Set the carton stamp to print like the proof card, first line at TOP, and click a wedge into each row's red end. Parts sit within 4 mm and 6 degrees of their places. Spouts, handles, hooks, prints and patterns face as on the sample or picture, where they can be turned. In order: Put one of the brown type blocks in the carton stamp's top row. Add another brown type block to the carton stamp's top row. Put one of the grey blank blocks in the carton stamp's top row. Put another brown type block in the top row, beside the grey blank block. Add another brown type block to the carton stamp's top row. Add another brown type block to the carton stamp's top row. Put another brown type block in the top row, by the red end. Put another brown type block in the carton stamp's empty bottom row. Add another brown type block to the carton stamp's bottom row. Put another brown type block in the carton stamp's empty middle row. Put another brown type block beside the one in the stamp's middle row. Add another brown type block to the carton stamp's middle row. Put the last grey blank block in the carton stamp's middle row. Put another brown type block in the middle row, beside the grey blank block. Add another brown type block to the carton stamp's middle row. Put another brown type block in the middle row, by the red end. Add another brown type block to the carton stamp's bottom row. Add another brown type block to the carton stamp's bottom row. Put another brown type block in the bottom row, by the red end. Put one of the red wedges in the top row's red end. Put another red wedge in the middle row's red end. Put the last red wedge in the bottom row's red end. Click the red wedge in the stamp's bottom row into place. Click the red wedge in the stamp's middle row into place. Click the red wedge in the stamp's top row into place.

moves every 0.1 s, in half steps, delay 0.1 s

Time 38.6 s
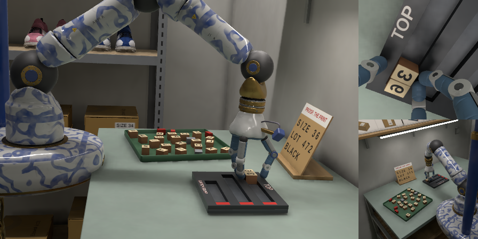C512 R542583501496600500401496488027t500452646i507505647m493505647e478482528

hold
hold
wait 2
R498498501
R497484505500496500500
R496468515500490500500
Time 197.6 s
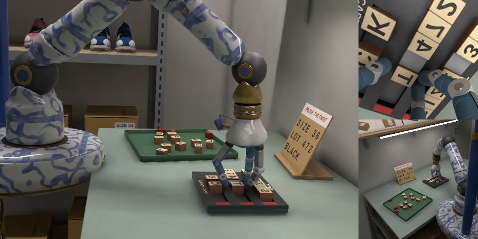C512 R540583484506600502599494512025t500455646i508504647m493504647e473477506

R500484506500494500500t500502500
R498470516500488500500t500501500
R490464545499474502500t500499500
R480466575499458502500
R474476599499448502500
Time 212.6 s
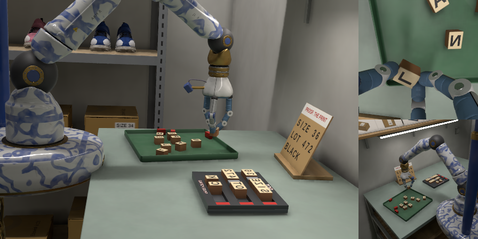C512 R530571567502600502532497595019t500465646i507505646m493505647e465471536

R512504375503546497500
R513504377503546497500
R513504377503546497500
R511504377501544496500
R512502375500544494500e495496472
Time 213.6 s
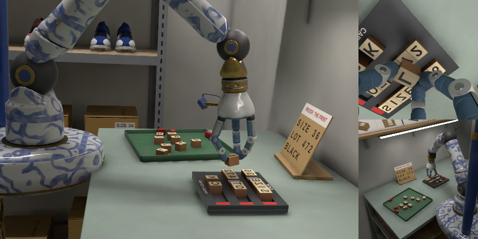C512 R538571498513599502592488537019t500465646i507505646m493504647e462467513

R511510387499534496500
R510514399497526497500
R507520427497516497500
R503522455499508498500
R501514480
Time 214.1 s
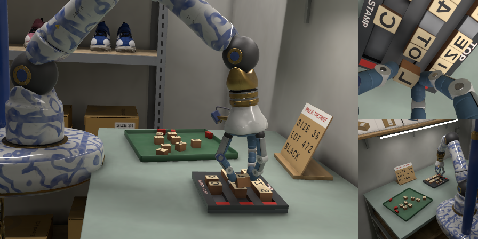C512 R541575472516599497598485513019t500465646i507505646m493504647e467472504

hold
hold
hold
R501516502503498497500
R501528502503496495500
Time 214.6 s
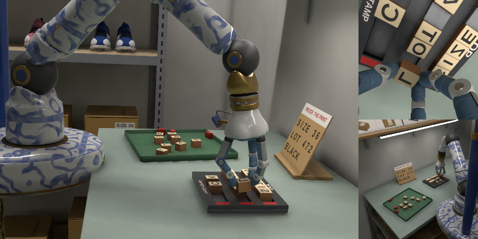C512 R541577471517599498598483513019t500465646i507505646m493504647e468473502

R499526502
R498518501
R498510501
R496506499502500501500
R498506499501500504500
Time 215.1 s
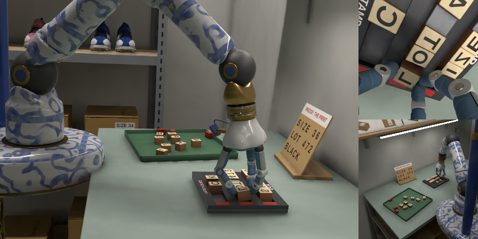C512 R541581471518598499597482514019t500465646i507505646m493504647e469474501

R502508501499500510500
R505510505497500518500
R506510508496500522500
R504508509498500514500
R502504509
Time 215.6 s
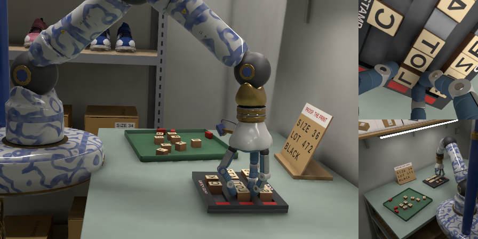C512 R541583472505600498599495514019t500465646i507505646m493504647e474479502

R500504506499498502500
R503506505499498504500
R504504501499500504500
R502502501
hold
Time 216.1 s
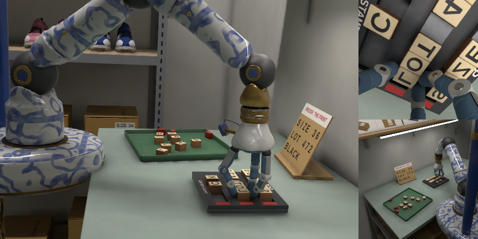C512 R542583474502600497599498514019t500464646i507504646m492504647e476481503

hold
Rt500488500i501499501m501500500
Rt500481499m502500499
Rt500477498m503500499
Rt500492499m501500499
Rt500506501
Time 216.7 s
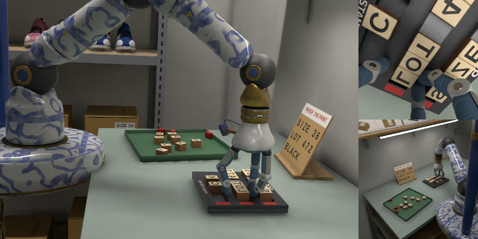C512 R542583474502600497599498514030t500448646i508504647m493504647e476481503

Rt500512501i499500499
Rt500510501
hold
hold
hold
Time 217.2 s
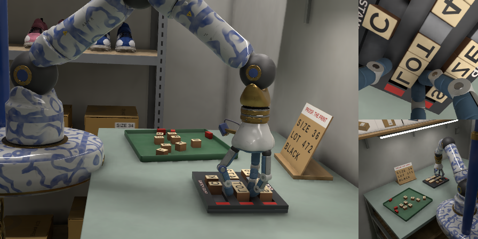C512 R542583474502600497599498514024t500457647i508504647m493504646e476481503

hold
R502502501
R504498501
R502484507500498500500
R496468515500496500500
R484460545500492500500
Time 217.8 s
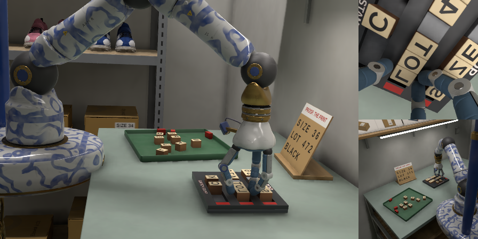C512 R542582474502600497599498515024t500457647i508504647m493504646e475481504

R474464576502486501500
R466478599501480502500
R463492608499478502500
R462500614501478502500
R461502616501476502500
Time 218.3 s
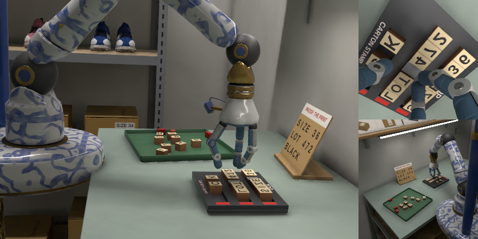C512 R535574495503600498596498529024t500457647i508504647m493504646e466470513

R461504616501476502500
R461504616501478502500
R462502614501478502500
R462502614501476502500
R462504614501476502500
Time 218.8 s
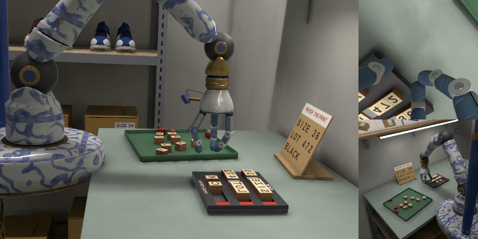C512 R524574527502600499587499549024t500457647i508504647m493504646e458464525

R462504614502478501500
R461504616502478501500
R462504612501478502500
R464508604501480502500
R469514593501486502500
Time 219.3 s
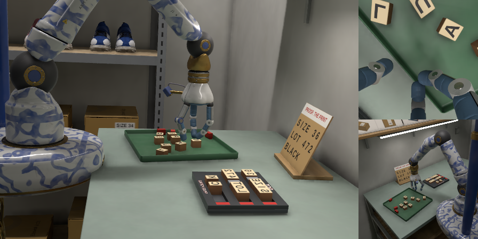C512 R513575561501600499573500568024t500457647i508504647m493504646e454463537

R478520567502492501500
R488522538
R494516517
hold
hold
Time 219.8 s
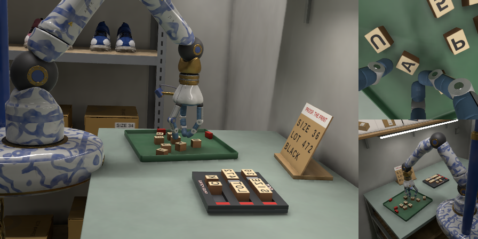C512 R508579574500600500570500572024t500457647i508504647m493504646e455465542

hold
hold
R500514500
R498528499
R498532499
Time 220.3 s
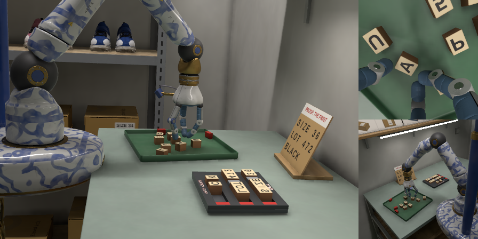C512 R508580574500600500570499572024t500457647i508504647m493504646e456465542

R500528500
R500518500
hold
hold
hold
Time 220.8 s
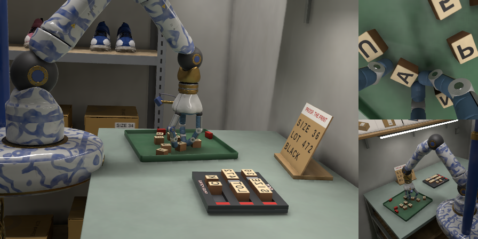C512 R508585574500600500570500572024t500457647i508504647m493504646e458467543

Rt500507500
hold
hold
Rt500504500
Rt500505500i499500500m500499501
Rt500507499i498499499
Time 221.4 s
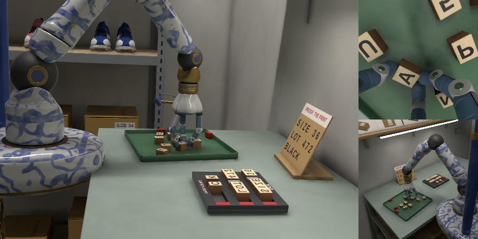C512 R508585574500600500570500572020t500463647i508505647m493505646e458467543

Rt500508498i497498499
Rt500508498m501497500
Rt500508497i497496498m501496499
Rt500507497i497494497m502495497
hold
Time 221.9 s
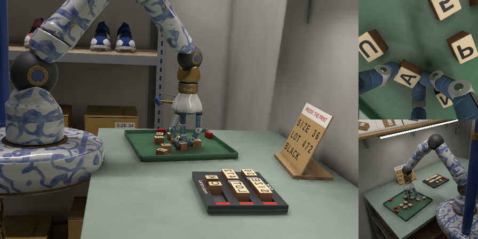C512 R508585574500600500570500572019t500465646i507505647m492505648e458467543

hold
R500482500
R501462498
R501452488500504500500
R502450478499510502500
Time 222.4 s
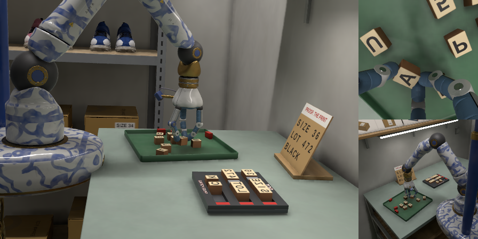C512 R508579574500600500570499571019t500465646i506505646m492505647e456465542

R504460462499522502500
R507474450498534501500
R507486442498548501500
R507492440498560501500
R508498438498570501500
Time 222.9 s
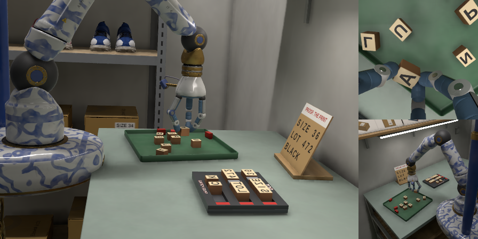C512 R510571562499600500589501546019t500465646i506505646m492505647e451461537

R508502438498576501500
R508502438499580502500
R508502438499582502500
R508504438499580504500
R505504439499580504500
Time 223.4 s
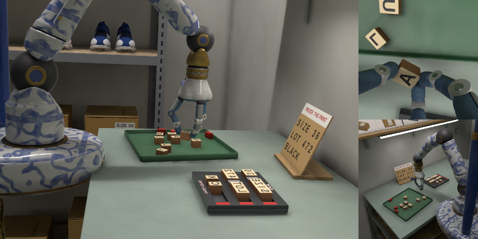C512 R512571545497600501596503474019t500465646i506505646m492505647e450460534

R505504439499580502500e501500498
R506502437499580502500
R507502440499580502500
R508504438500580500500
R508504438500580500500
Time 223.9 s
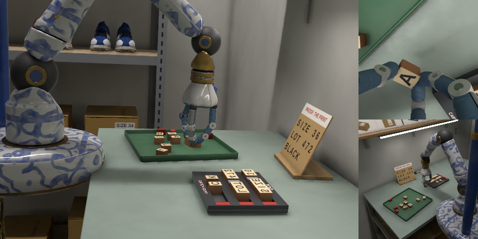C512 R514571528496600504551506414019t500465646i506505646m492505647e451460532

R506502437500580500500
R506502437502580501500
R505504439502580501500
R508504438502580501500
R508504438500580500500
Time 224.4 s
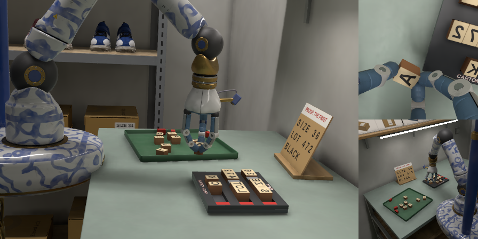C512 R516571511500600508477508403019t500465646i506505646m492505647e454461529

R505504439501580498500
R505502439501580498500
R505502439501580498500
R507504440501574498500
R507506440501566498500
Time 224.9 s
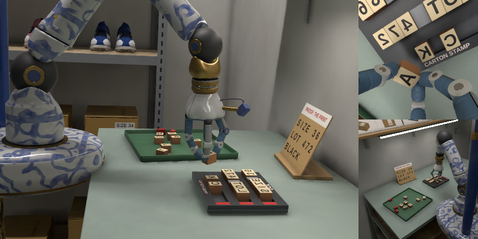C512 R518572494507600507417510445019t500465646i506505646m492504647e458463527

R505506439501556498500
R505510439501542498500
R507514442500528500500
R506522454498516499500
R504526468
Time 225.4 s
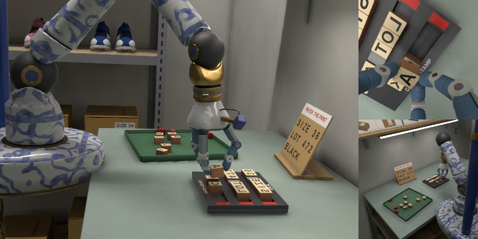C512 R520574478510599504402511484019t500465646i506505646m492505647e464468524

R500518484500502500500
hold
R500502500
hold
R500504500
R501518498497498497500
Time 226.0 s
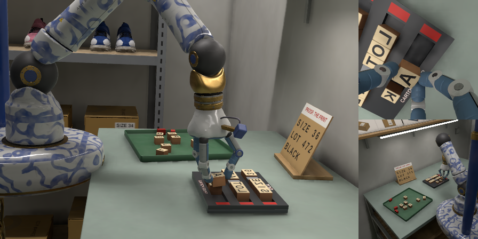C512 R520577475510599504402511486019t500465646i506505646m492505647e468470522

R499530498495498497500
R498528499497500497500
R500518500
R498510499
R496506499
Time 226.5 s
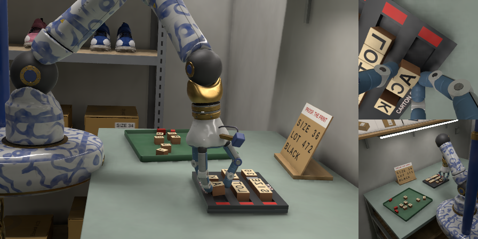C512 R520582474512599502402513485019t500465646i506505646m492505647e469472521

R498504499499500504500
R502506501497500510500
R505506503497500518500
R506506508498500522500
R503504511498500516500
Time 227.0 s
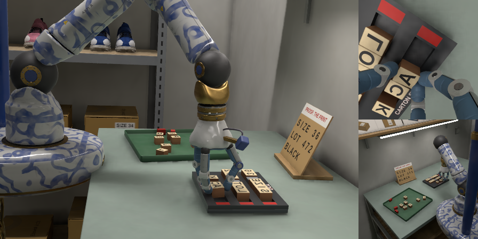C512 R520583475501600500401501485019t500464646i506504646m492504647e473476524

R500502515
R498502516
R497502518
R497502518
R498502516
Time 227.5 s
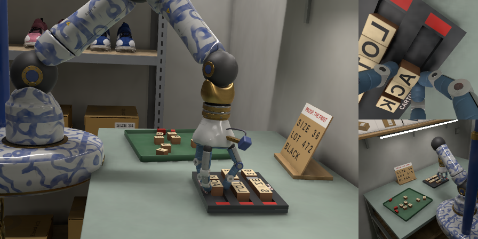C512 R520583479498600499401498485019t500464646i506504646m492504647e474477527

R497502510499500502500
R497502503501500504500
hold
hold
Rt500493500i501500500m501500500
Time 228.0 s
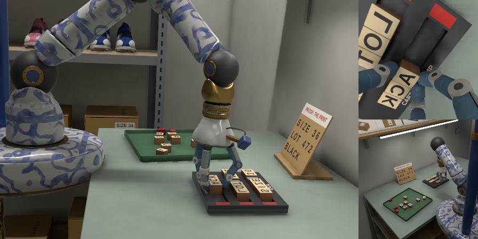C512 R520583481496600500401496485019t500464646i507504646m492504647e473477528

Rt500488500m502500500
Rt500485499i501500501m503500500
R500502500t500492500m502500500
Rt500500501i499500500m501500500
Rt500506502
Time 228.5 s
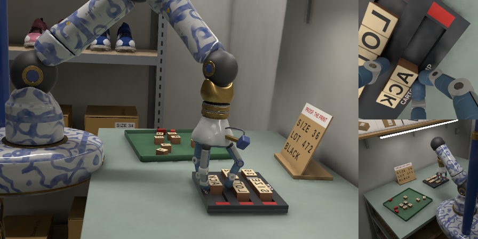C512 R519583481496600500401496485026t500454645i508504647m493504647e473476528

Rm500500499
Rt500505501
R500502500
hold
hold
R498484506500496500500
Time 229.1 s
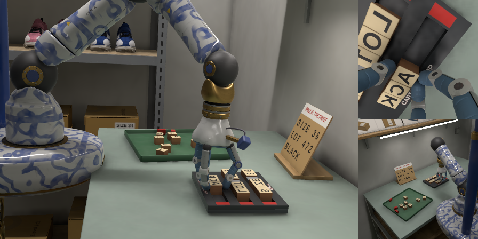C512 R520583481496600500401496485022t500460647i508504647m493504646e473477528

R496466514500488500500
R490462530500474500500
R484468547500458500500
R479480558501442498500
R478490562501430498500
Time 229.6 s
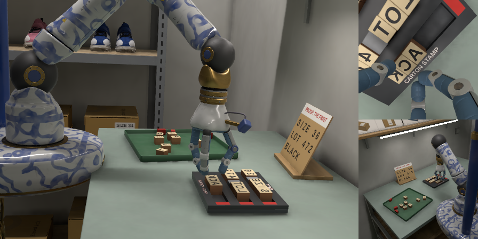C512 R517576487497600499406497466022t500460647i508504647m493504646e466470531

R478496562502426501500
R478500562502424501500
R477502564502424501500
R477502564502424501500
R477504564502424501500
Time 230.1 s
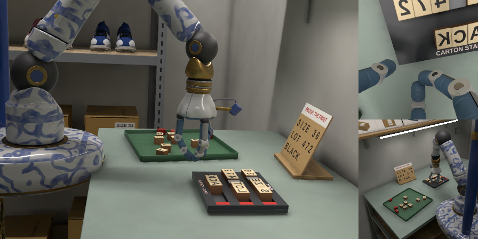C512 R511574505499600498450498413022t500460647i508504647m493504646e454462532

R477504564502424501500
R478502562502424501500
R478502562502424501500
R478504562504426501500
R477504564504426501500
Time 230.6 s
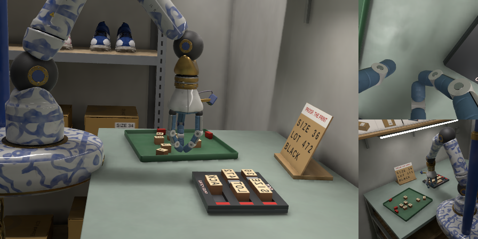C512 R504574524501600499528498404022t500460647i508504647m493504646e444457532

R479504563502426501500
R477506564501430502500
R477508564501444502500
R478512560502458501500
R484518547502476501500
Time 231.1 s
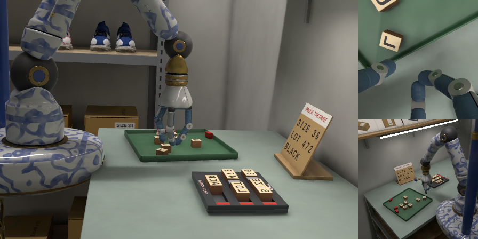C512 R499575540500600500576500435022t500460647i508504647m493504646e441456533

R487522534502490501500
R494516517
R499506504500500500500
hold
R500502500
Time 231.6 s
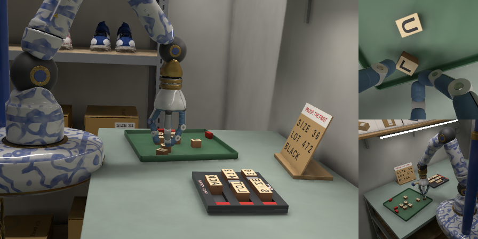C512 R496579548500600500583500444022t500460647i508504647m493504646e442457536

Rt500498500
Rt500497499
hold
hold
Rt500499500
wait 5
R500512500
R500522500
R500526500500502500500
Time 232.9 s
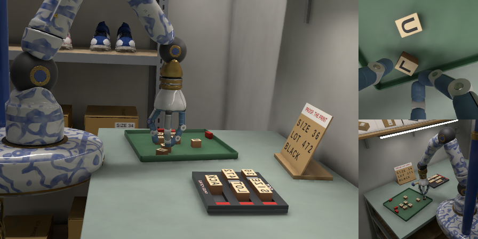C512 R496579548500600500583500444024t500457647i508504647m493504646e443457536

R500522500
R498514499
R498506501
R495502503
R490502506
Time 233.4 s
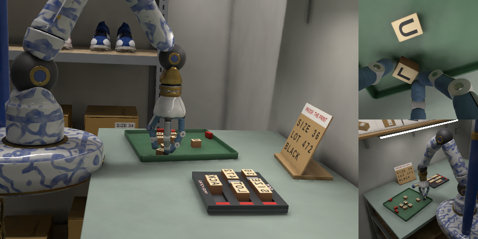C512 R495584548500600500583500444024t500457647i508504647m493504646e445458538

R488502507
R490502508
R495504503
R500508500
R502510499
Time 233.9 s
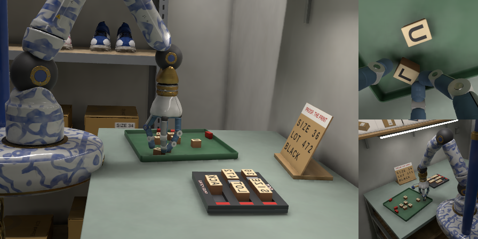C512 R493584549500600500583500444024t500457647i508504647m493504646e445458538

R502510501
hold
hold
hold
Rt500507500
hold
